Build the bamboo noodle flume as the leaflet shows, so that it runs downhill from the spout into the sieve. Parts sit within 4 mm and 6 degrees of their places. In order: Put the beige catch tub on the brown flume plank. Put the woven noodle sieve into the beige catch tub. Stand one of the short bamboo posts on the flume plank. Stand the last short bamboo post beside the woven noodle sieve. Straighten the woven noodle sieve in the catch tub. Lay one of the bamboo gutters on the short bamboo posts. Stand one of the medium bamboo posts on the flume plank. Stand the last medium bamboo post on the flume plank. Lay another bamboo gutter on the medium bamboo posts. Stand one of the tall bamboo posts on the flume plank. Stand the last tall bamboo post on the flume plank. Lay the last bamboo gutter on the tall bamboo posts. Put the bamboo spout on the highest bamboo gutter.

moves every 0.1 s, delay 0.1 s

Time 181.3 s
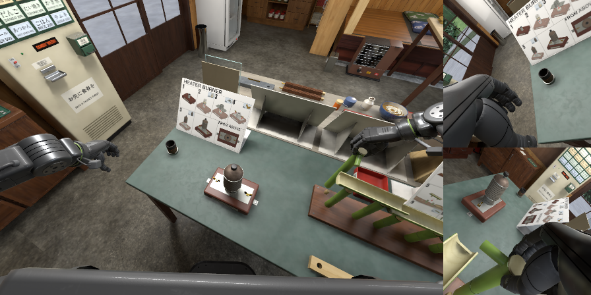C553 R617622335500600498407500536020t513520604i518553605m503551606r489546602l476547592e624567259 L411620325499600500497500400044t512489604i518432605m503432606r489432603l477430591e371554240

hold
hold
hold
hold
R501499497501499500500
R501498495501498500500
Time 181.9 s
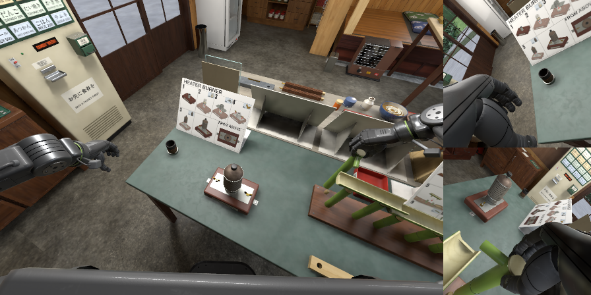C553 R617622335500600499406501535020t513520604i518553605m503551606r489546602l476547592e624567259 L411620325500600500497500400044t512489604i518432605m503432606r489432603l477430591e371554240

R502498492
R502498491500497501500
R503499491500497501500
R503499492500497501500
R503499492500497501500
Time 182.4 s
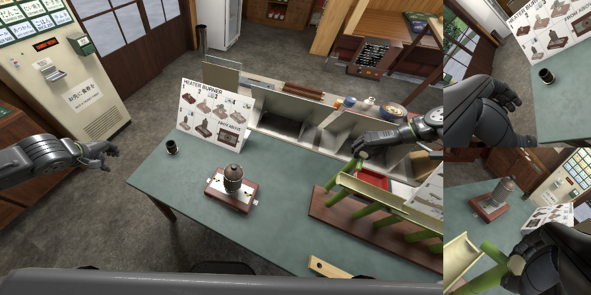C553 R619622332499600499405500531020t513520604i518553605m503551606r489546602l476547592e624566257 L411620325500600500497500400044t512489604i518432605m503432606r489432603l477430591e371554240

R503498492
R502498491500497501500
R502499492
R501501494
R501504496
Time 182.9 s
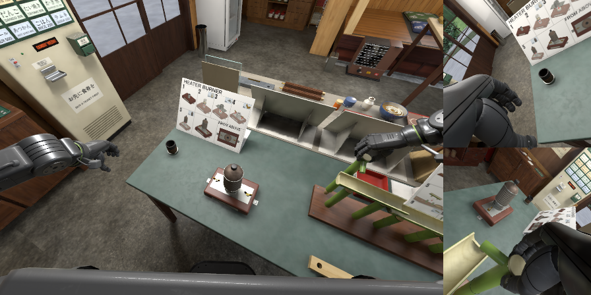C553 R620622329498600499404499528020t513520604i518553605m503551606r489546602l476547592e625566256 L411620325500600500497500400044t512489604i518432605m503432606r489432603l477430591e371554240

R500505498
R500506498
R500507499
R500507499
R499507499
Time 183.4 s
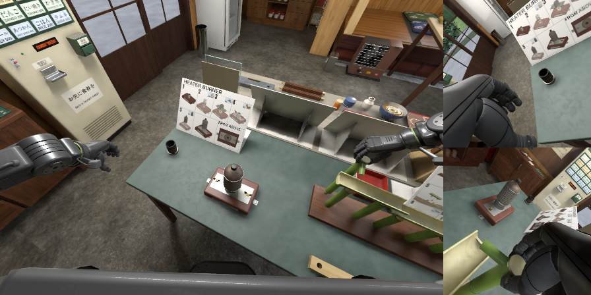C553 R620625329498600499404498528020t513520604i518553605m503551606r489546602l476547592e625567256 L411620325500600500497500400044t512489604i518432605m503432606r489432603l477430591e371554240

R499507499
R499507499
R500507499
R500507498
R500507498
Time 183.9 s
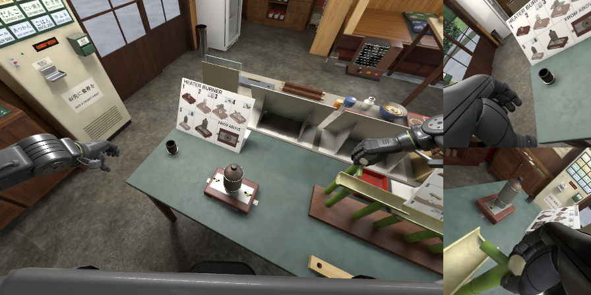C553 R620628329498600499404498528020t513520604i518553605m503551606r489546602l476547592e624568257 L411620325500600500497500400044t512489604i518432605m503432606r489432603l477430591e371554240

R499507498
R499506499
hold
hold
R500500499
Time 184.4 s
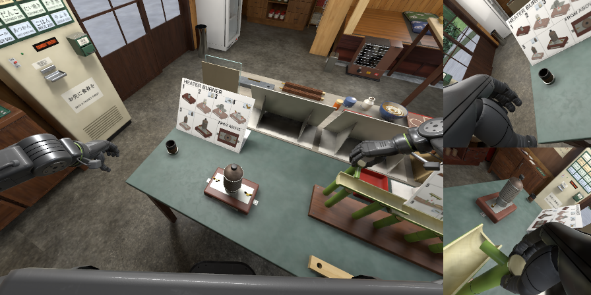C553 R620630329498600499404499528020t513520604i518553605m503551606r489546602l476547592e624569257 L411620325500600500497500400044t512489604i518432605m503432606r489432603l477430591e371554240

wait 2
Rt501516497i499490497
R500499499t501507499i499496499m500497499
Rt500500499i500501500m500501500
R500497499t500499499r500501500l500501500
R499488499t500499500i500502500m500502500r500502500l500502500
R500477497501501500500t500499500i500502500m500502500r500503500l500503500
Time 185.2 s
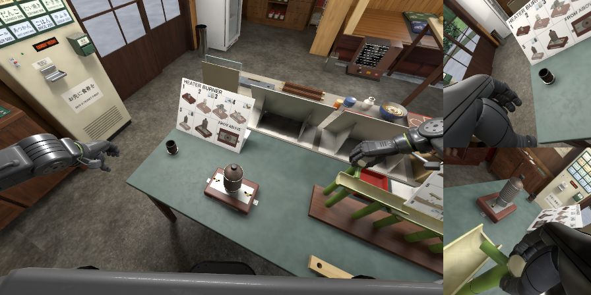C553 R620629329498600499404499528024t514518604i518555605m503553606r489547602l476548592e624569257 L411620325500600500497500400044t512489604i518432605m503432606r489432603l477430591e371554240

R502466490501505500500t500497500i500504500m500504500r500505500l500505500
R506460480500511500500t500493500i500509500m500512499r500511500l500514500
R510465467500517500500t499492500i500511500m500514499r500516500l499515501
R513474457500522500500t499496500l500512500
R515484452500524501500m500505500r500510500l501509499
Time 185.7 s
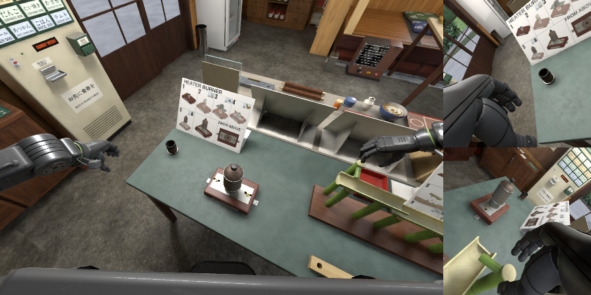C553 R623617321499600500410499543044t513510604i518566605m503567605r489563602l476564593e629558244 L411620325500600500497500400044t512489604i518432605m503432606r489432603l477430591e371554240

R515490450500525501500
R516493449500526501500
R516494449500526501500e493453453
R516494450499523501500
R514495455499519501500
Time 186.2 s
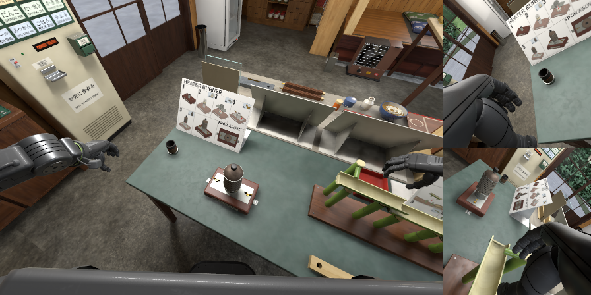C553 R629614303499600501429498570045t513511604i518568605m503568605r489568602l477570591e628538224 L411620325500600500497500400044t512489604i518432605m503432606r489432603l477430591e371554240

R510497467499513500500
R505498481500507500500
hold
hold
hold
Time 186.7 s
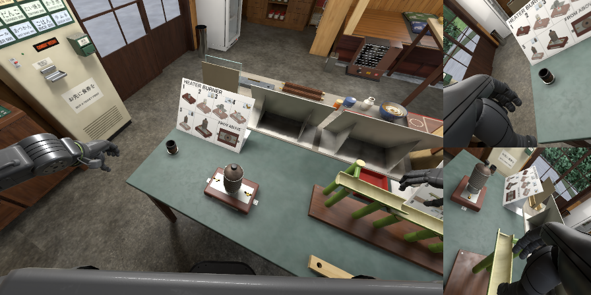C553 R631613295498600501437498578045t513511604i518568605m503568605r489568602l477570591e626533218 L411620325500600500497500400044t512489604i518432605m503432606r489432603l477430591e371554241

hold
hold
hold
hold
hold
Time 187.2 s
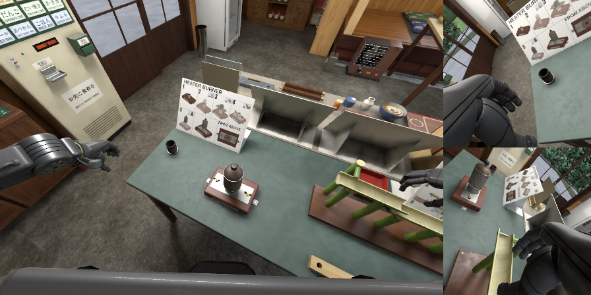C553 R631613294498600501437498578045t513511604i518568605m503568605r489568602l477570591e626533218 L411620325500600500497500400044t512489604i518432605m503432606r489432603l477430591e371554241

hold
hold
hold
hold
hold
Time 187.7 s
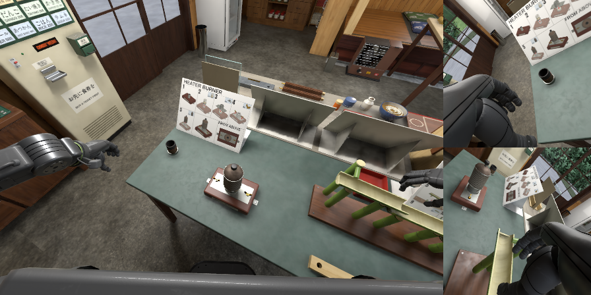C553 R631613294498600501437498578045t513511604i518568605m503568605r489568602l477570591e626533218 L411620325500600500497500400044t512489604i518432605m503432606r489432603l477430591e371554241

done
